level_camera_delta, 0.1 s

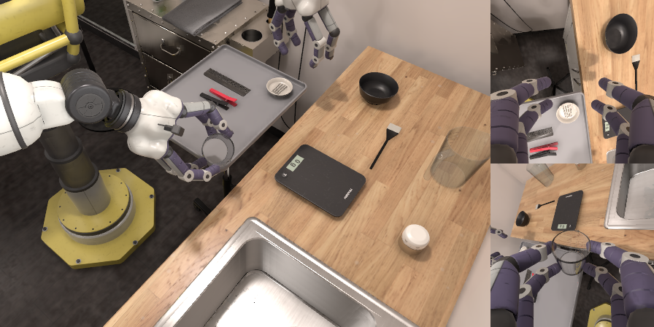R -79 771 632, 67 71 19, -32 52 -79, 68, tips 30 -48 234, 29 45 234, -29 38 234, -29 -41 234. L 193 767 1034, 19 98 -6, 67 -17 -73, 108, tips 29 73 235, 29 -61 235, -29 -61 235, -29 61 235. Camera 939, 1 80 61, 100 -1 0

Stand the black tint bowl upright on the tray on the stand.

R474500559482468489485t500516496i500474493m500474492r500528491 L561520493493481494481t500489500i500512500m500512500r500488500
